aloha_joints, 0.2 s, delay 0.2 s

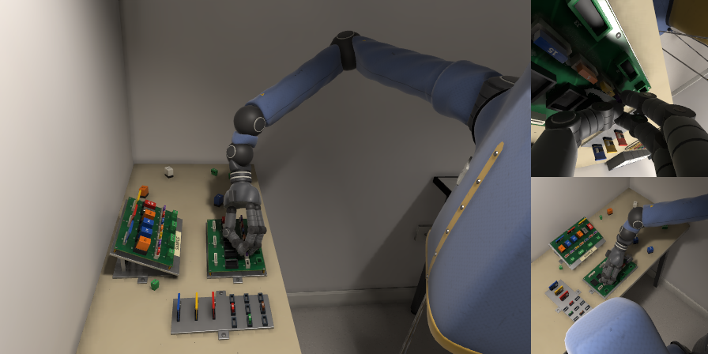R joints 94 47 -116 112 -43 27 -9, 608 -95 50, -31 57 -76, -90 9 43, 0, tips 0 -6 175, 15 10 177, -15 3 176. Torso joints 705. Base. Camera 312 745 748, 25 -84 -47, -94 -32 7
[1.641, 0.815, -2.020, 1.948, -0.758, 0.472, -0.153, 0.00, 0.000, -0.006, 0.175, 0.015, 0.010, 0.177, -0.015, 0.003, 0.176, 0.705, 0.000, 0.000, 0.000]

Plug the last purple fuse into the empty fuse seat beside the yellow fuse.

[1.631, 0.794, -2.020, 1.921, -0.774, 0.500, -0.129, 0.00, 0.000, 0.012, 0.165, 0.015, -0.009, 0.169, -0.015, -0.008, 0.170, 0.705, 0.000, 0.000, 0.000]
